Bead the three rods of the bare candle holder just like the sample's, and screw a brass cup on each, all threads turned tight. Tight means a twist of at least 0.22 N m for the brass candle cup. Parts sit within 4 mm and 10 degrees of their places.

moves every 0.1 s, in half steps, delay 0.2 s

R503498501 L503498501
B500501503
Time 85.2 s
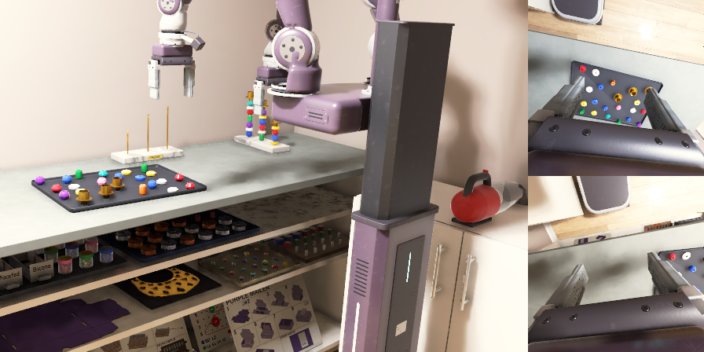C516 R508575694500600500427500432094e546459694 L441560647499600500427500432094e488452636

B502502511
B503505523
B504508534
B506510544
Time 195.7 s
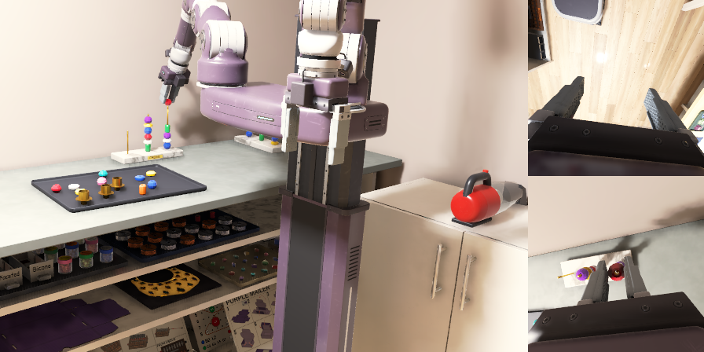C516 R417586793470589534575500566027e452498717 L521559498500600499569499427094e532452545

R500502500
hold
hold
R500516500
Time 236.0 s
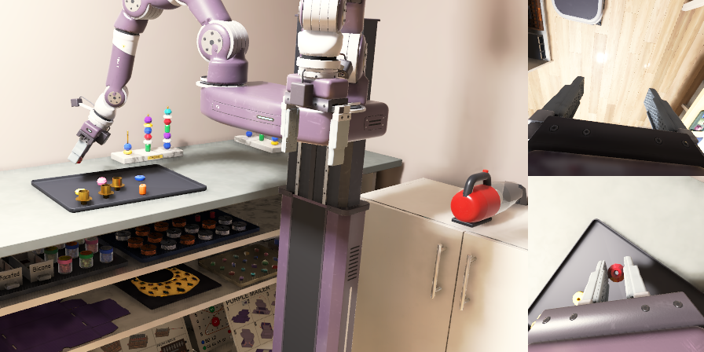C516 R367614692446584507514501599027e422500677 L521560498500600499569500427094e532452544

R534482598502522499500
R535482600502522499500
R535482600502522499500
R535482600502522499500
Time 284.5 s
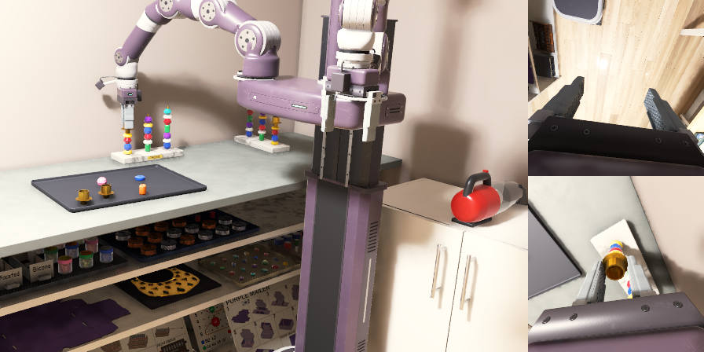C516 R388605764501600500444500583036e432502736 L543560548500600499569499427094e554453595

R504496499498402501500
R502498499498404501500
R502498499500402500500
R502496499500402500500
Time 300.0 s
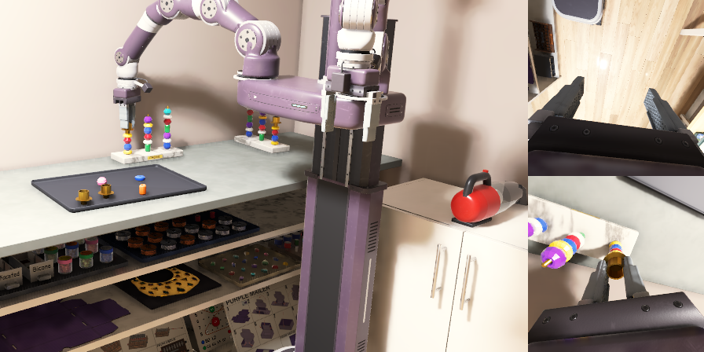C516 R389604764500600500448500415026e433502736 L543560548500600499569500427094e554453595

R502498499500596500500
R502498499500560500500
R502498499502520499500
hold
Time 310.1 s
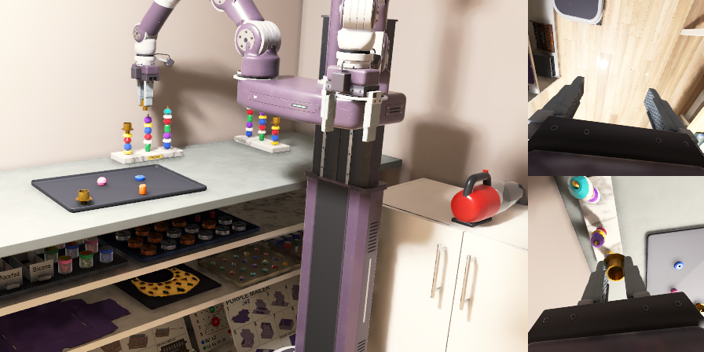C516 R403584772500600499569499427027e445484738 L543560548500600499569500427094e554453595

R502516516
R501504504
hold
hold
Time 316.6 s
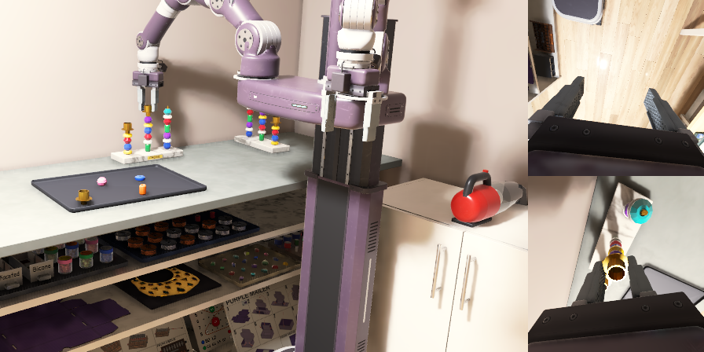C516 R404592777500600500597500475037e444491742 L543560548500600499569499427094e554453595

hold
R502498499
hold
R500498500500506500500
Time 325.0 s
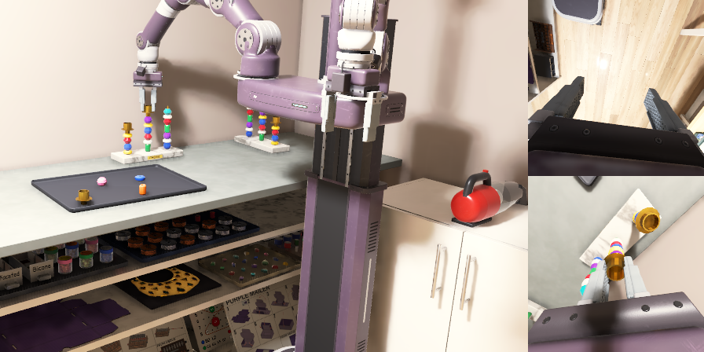C516 R404592777500600500401500510027e444491742 L543560548500600499569500427094e554453596

R503498501502598499500
R503498501502598499500
R503498501502598499500
R503498501502592499500
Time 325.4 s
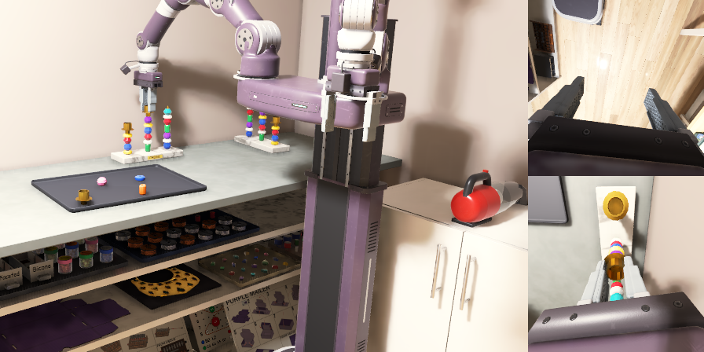C516 R404592777500600500435500576027e444491742 L543560548500600499569500427094e554453596

R503498501500556500500
R503498501500518500500
hold
hold
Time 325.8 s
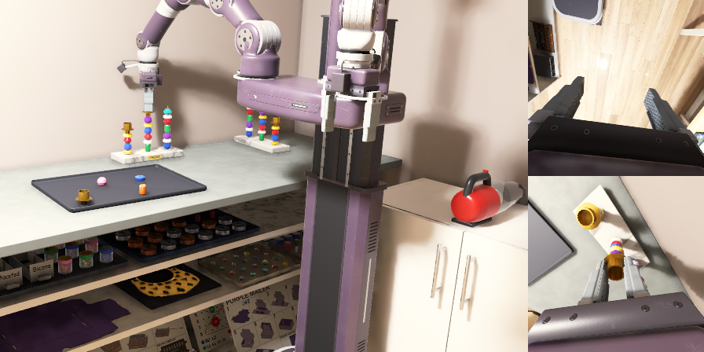C516 R404592777500600500474500597027e444491742 L543560548500600499569500427094e554453596

R503498501500498500510
hold
R502498499
hold
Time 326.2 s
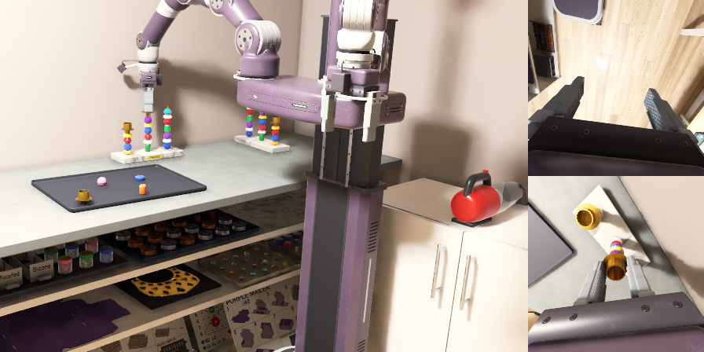C516 R404592777500600500474500597037e444491742 L543560548500600499569499427094e554453596

R501498497500492500500
R502498499500458500500
R502498499500422500500
R502498499500404500500
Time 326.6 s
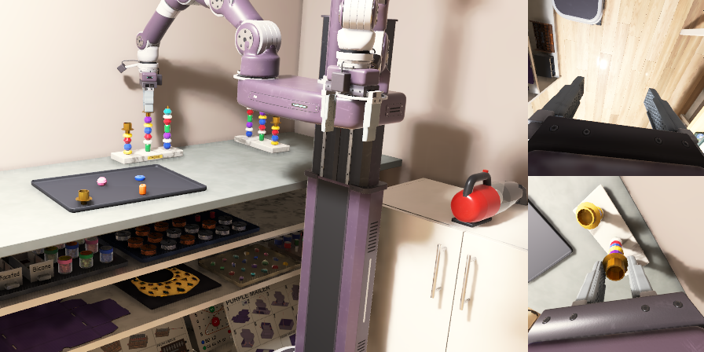C516 R404592777500600500460500592037e444491742 L543560548500600499569499427094e554453596

R502496499500402500500
R504496499498400501500
R504498499498402501500
R502498499500402500500
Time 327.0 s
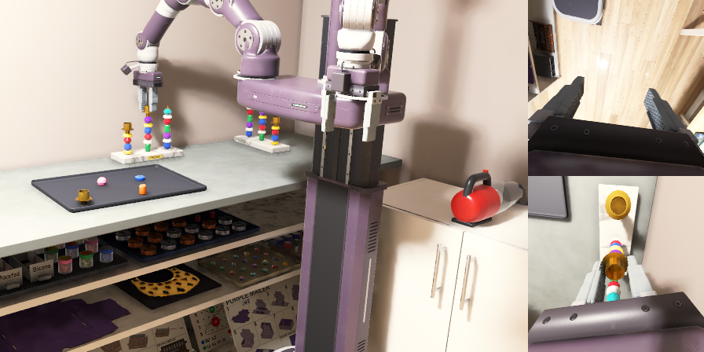C516 R404592777500600500408500540037e444491742 L543560548500600499569499427094e554453596

R501498497500402500500
R501498497500402500500
R502498499498402501500
R502498499498402501500
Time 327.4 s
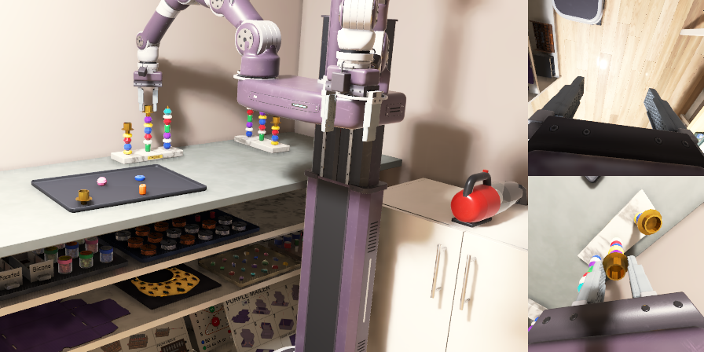C516 R404592777500600500406500466037e444491742 L543560548500600499569499427094e554453596

R502498499500402500500
R502498499500402500500
R502496499500402500500
R502498499500402500500
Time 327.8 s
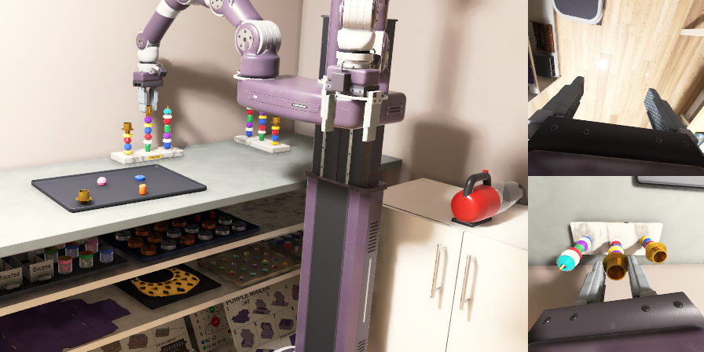C516 R404592777500600500455500411037e444491742 L543560548500600499569499427094e554453596

R502498499498400501500
R502498499498400501500
R502498499501404502500
R503498497501402502500
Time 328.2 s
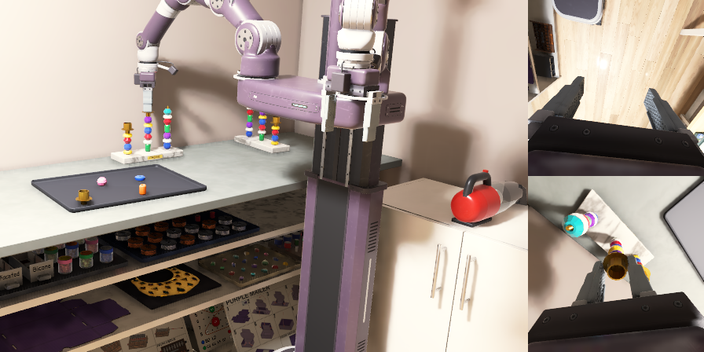C516 R403592778500600500530500405037e444491742 L543560548500600499569499427094e554453596

R503496497500400500500
R502496499500402500500
R500498500500410500500
R502498499500444500500
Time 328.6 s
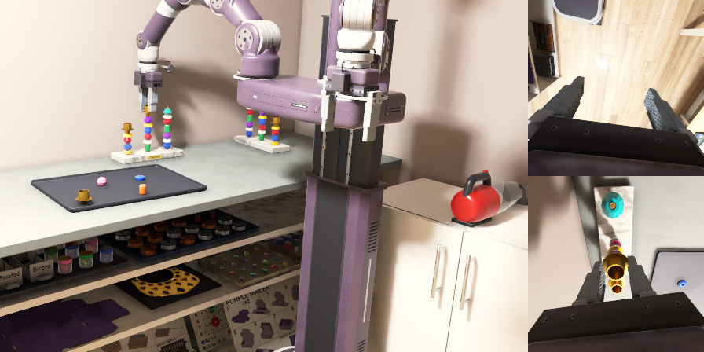C516 R404591777500600500587500451037e444491742 L543560548500600499569499427094e554453596

hold
hold
R502498499
R502498499500500500463
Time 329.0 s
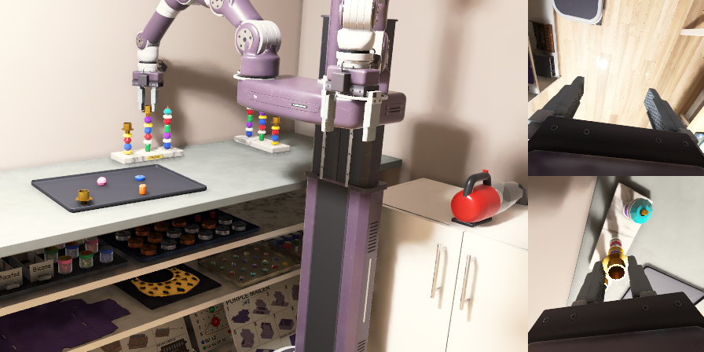C516 R404592777500600500597500474037e444491742 L543560548500600499569499427094e554453596

hold
hold
hold
R502498499500508500500
R502498499500542500500
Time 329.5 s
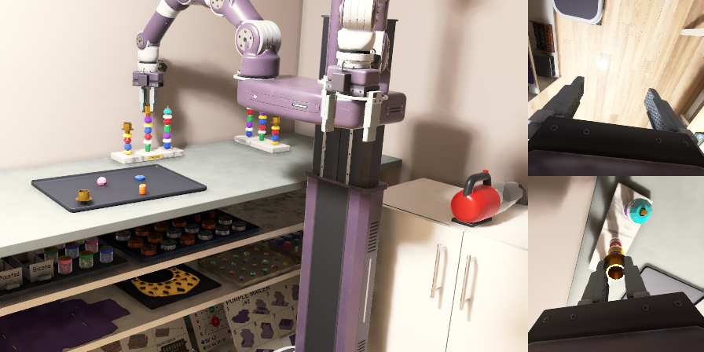C516 R404592777500600500597500475027e444491742 L543560548500600499569500427094e554453596

R500498500500580500500
R500498500500596500500
R500498500502598499500
R500498500502598499500
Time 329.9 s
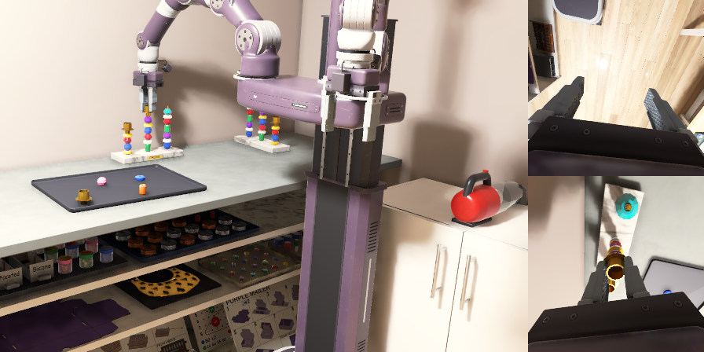C516 R404592777500600500578500438027e444491742 L543560548500600499569500427094e554453596

R500498500500598500500
R500498500500598500500
R500498500500598500500
R500498500502600499500
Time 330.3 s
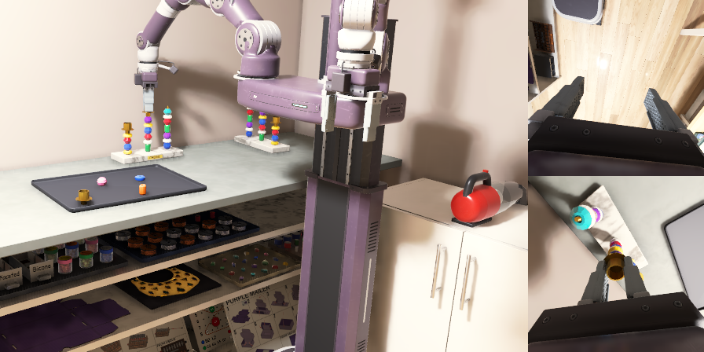C516 R404592777500600500514500401027e444491742 L543560548500600499569500427094e554453596

R500498500502598499500
R500498500503598501500
R500498500503598501500
R501498502500600500500
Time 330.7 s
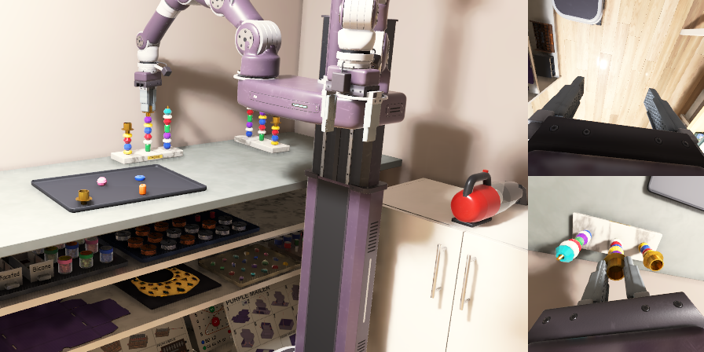C516 R404592777500600500442500419027e444491742 L543560548500600499569500427094e554453596

R501498502500598500500
R502498499502598499500
R502498499502598499500
R501498502500596500500
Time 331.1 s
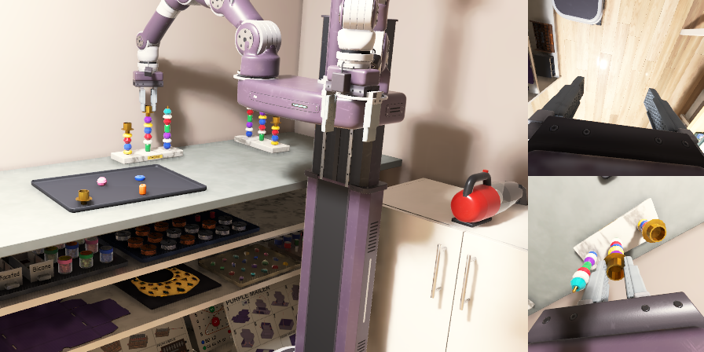C516 R404592777500600500402500482026e444491742 L543560548500600499569500427094e554453596

R501498502500598500500
R503498501502598499500
R502498499502600499500e496494501 Le500502500
R503498501502598499500
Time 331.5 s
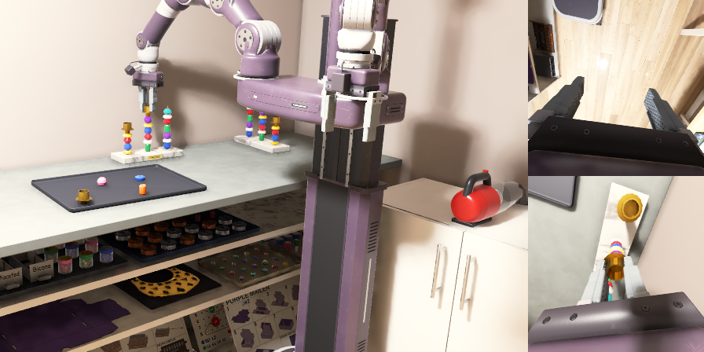C516 R404592777500600500416500555026e444491742 L543560548500600499569500427094e554453596

R503498501500590500500
R503498501500556500500
R502498499500518500500
hold
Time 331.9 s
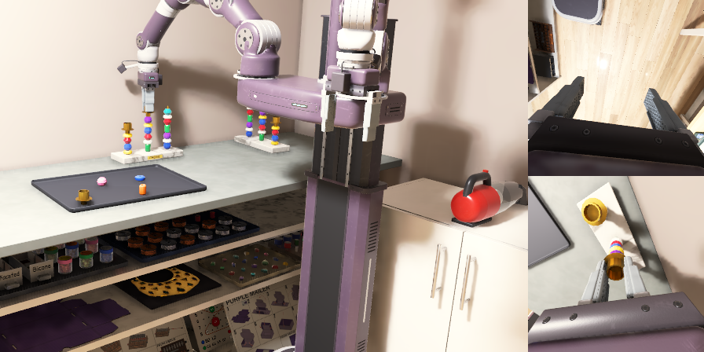C516 R404592777500600500470500595026e444490742 L543560548500600499569499427094e554453596

hold
R503498501500500500510
hold
hold
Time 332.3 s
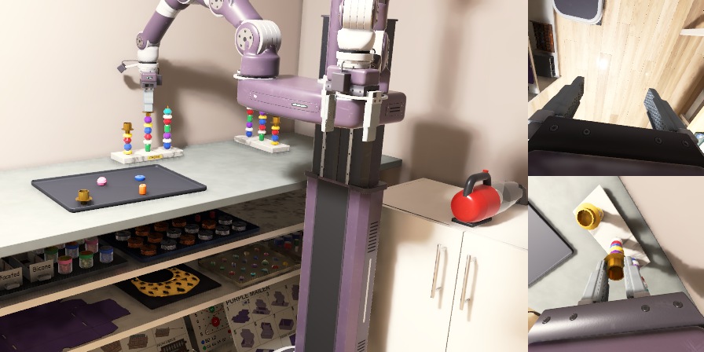C516 R404592777500600500474500596026e444490742 L543560548500600499569499427094e554453596

hold
R501498497500478500500
R501496497500436500500
R502496499500410500500
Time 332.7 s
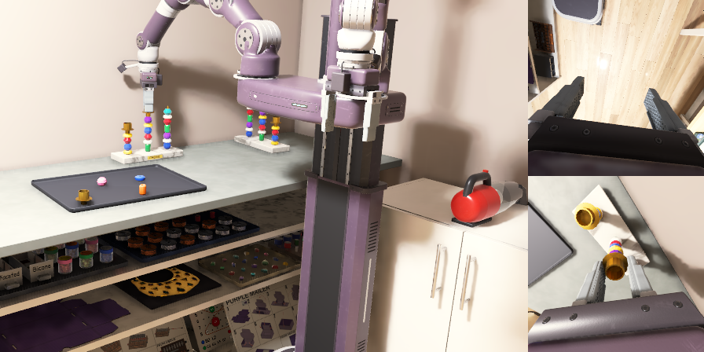C516 R404592778500600500471500596036e444490742 L543560548500600499569499427094e554453596

R502498499500404500500
R502498499500400500500
R502498499498402501500
R502498499498402501500
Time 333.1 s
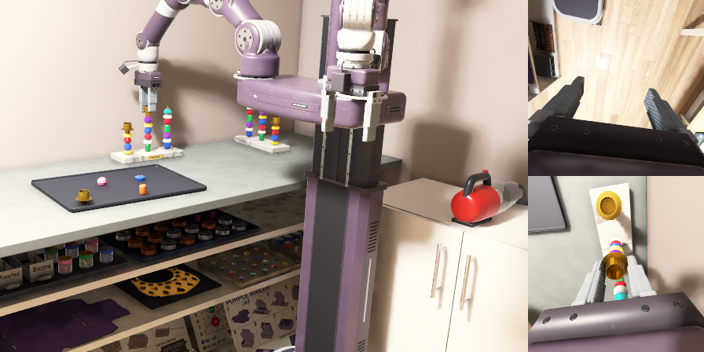C516 R404592777500600500418500557036e444490742 L543560548500600499569499427094e554453596

R502498499500402500500
R504498499500402500500
R503498497500402500500
R501498497500402500500
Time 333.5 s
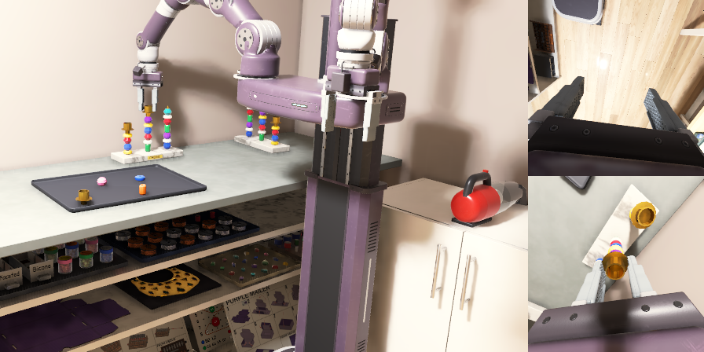C516 R403592778500600500401500484036e444490742 L543560548500600499569499427094e554453596

R502498499498402501500
R502498499498402501500
R502496499500402500500
R502496499500402500500
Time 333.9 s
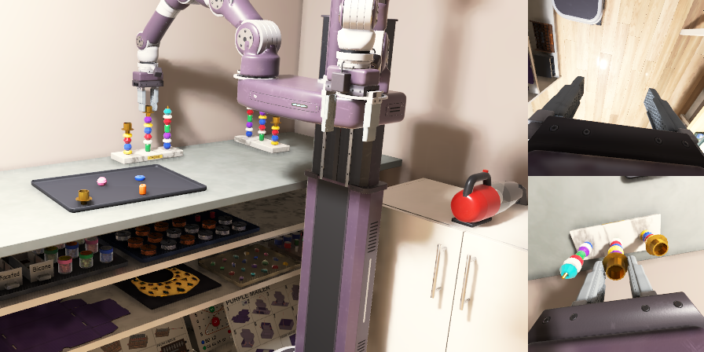C516 R404592777500600500440500420036e444490742 L543560548500600499569499427094e554453596

R502498499500402500500
R502498499500402500500
R502498499500402500500
R502498499500404500500
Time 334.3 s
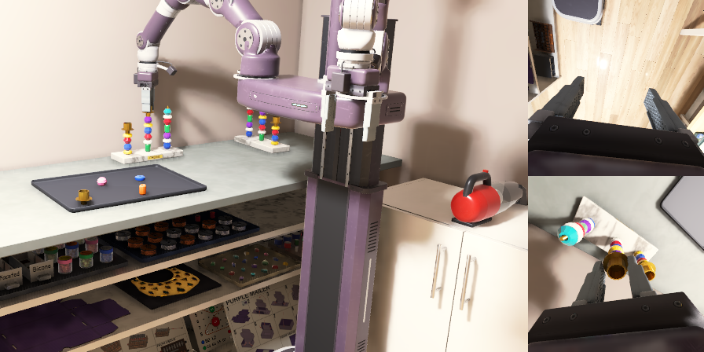C516 R404592777500600500511500401036e444490742 L543560548500600499569499427094e554453596

R502498499498402501500
R501498497498400501500
R502498499501400502500
R502496499501424502500
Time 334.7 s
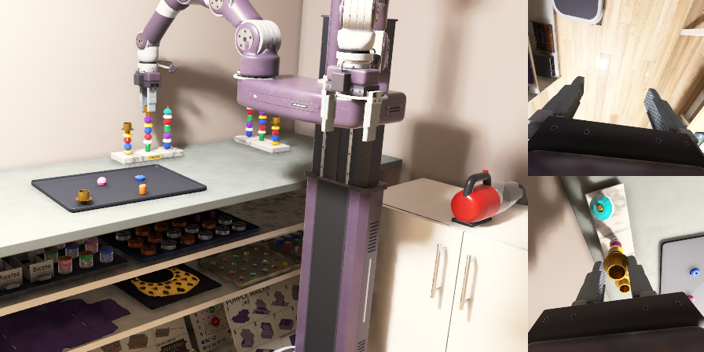C516 R404592777500600499576499436036e444491742 L543560548500600499569499427094e554453596

R504496499500466500500
hold
hold
R502498499500500500464
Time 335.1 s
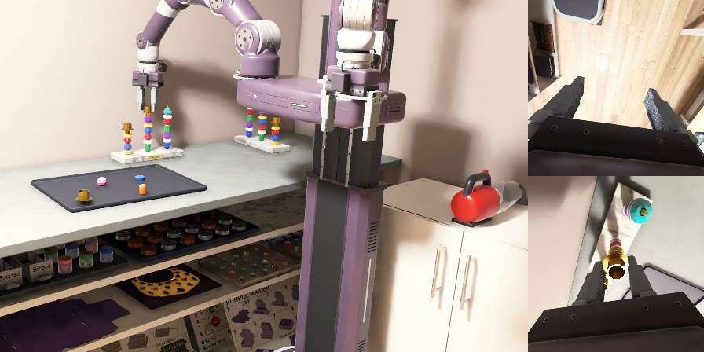C516 R404591777500600500597500475036e444490742 L543560548500600499569499427094e554453596

hold
hold
hold
R502498499500508500500
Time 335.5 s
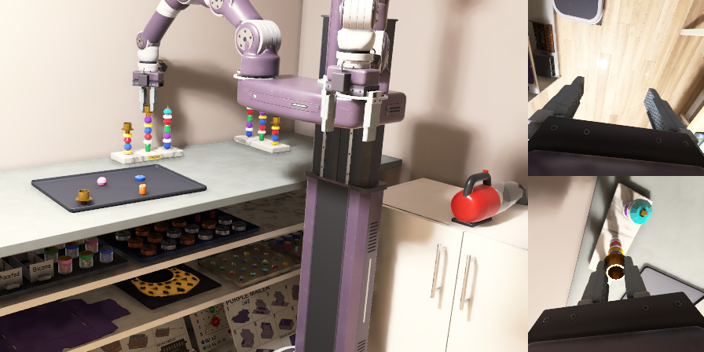C516 R404591777500600500597500475027e444490742 L543560548500600499569499427094e554453596

R502498499500544500500
R502498499500580500500
R500498500500596500500
R500498500502598499500
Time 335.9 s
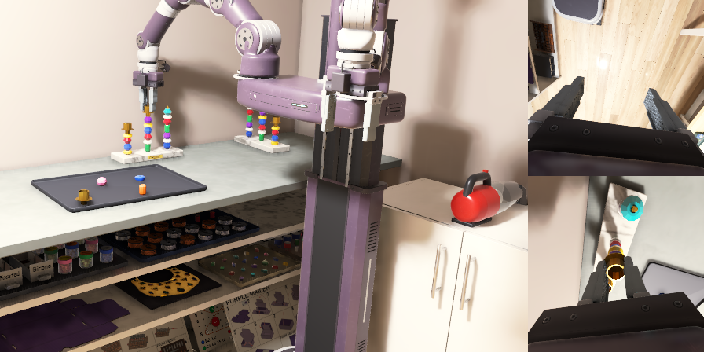C516 R404592777500600500584500445026e444490742 L543560548500600499569499427094e554453596

R500498500502598499500
R500498500500598500500
R500498500500598500500
R500498500500600500500
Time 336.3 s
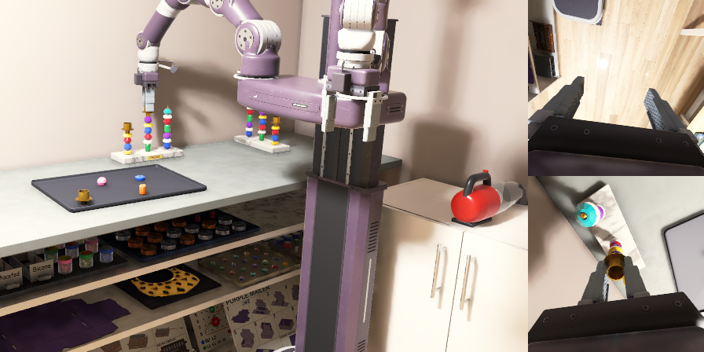C516 R404592777500600500523500403026e444491742 L543560548500600499569500427094e554453596

R500498500502598499500
R500498500502596499500
R500498500503598501500
R500498500503598501500
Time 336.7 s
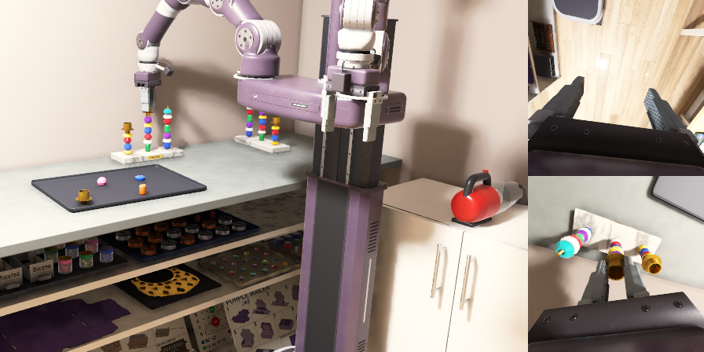C516 R404592777500600500450500414026e444491742 L543560548500600499569500427094e554453596

R501498502500598500500
R501498502500598500500
R501498502502598499500
R501498502502598499500
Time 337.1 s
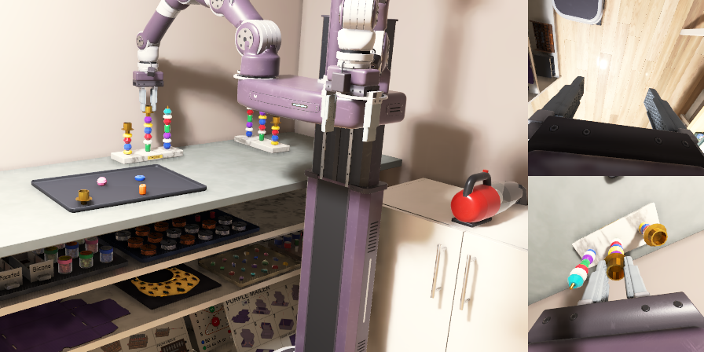C516 R404592777500600500404500473026e444491742 L543560548500600499569500427094e554453596

R501498502502598499500
R503498501502598499500
R503498501502598499500
R503498501500598500500
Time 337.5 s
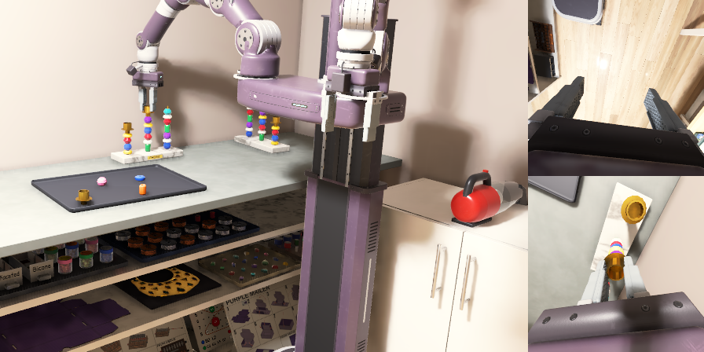C516 R404592777500600500411500546026e444491742 L543560548500600499569500427094e554453596

R503498501500598500500
R503498501500592500500
R503498501500556500500
R503498501500518500500
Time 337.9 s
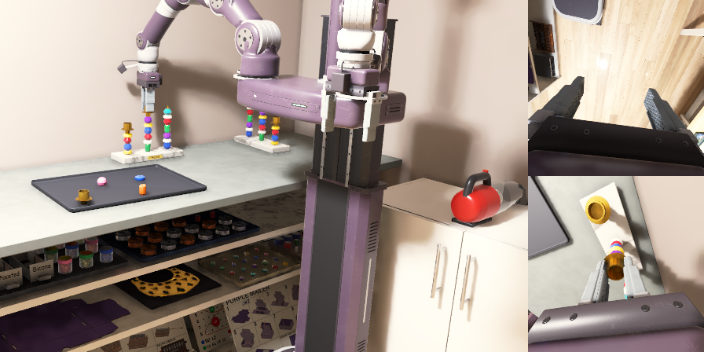C516 R403592777500600500466500594026e444491742 L543560548500600499569499427094e554453596

hold
hold
R503498501500500500510
hold
hold
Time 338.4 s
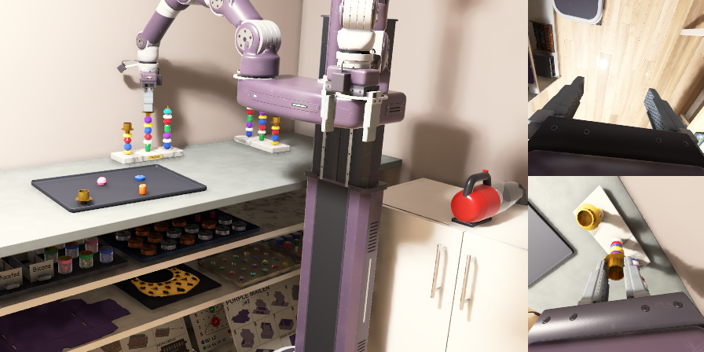C516 R403592777500600500474500597026e444491742 L543560548500600499569500427094e554453596

hold
R501498497500476500500
R501498497500436500500
R504498499500410500500
